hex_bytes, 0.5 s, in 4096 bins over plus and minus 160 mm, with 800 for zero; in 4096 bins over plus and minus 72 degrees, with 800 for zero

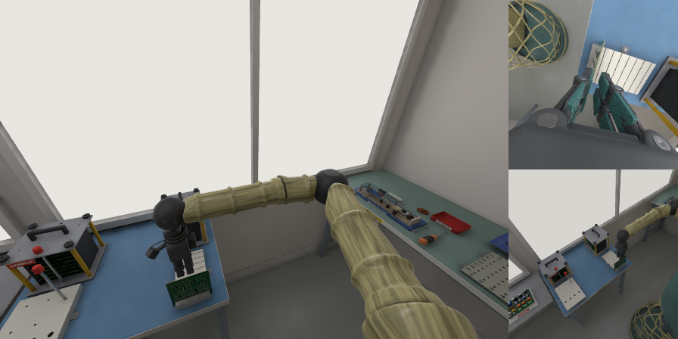R -228 580 391, -1 100 -1, -35 0 94, 13. Base. Camera 1617, 0 48 88, 100 0 0

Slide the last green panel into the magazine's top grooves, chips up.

7F2802A358047F3800E24800800800
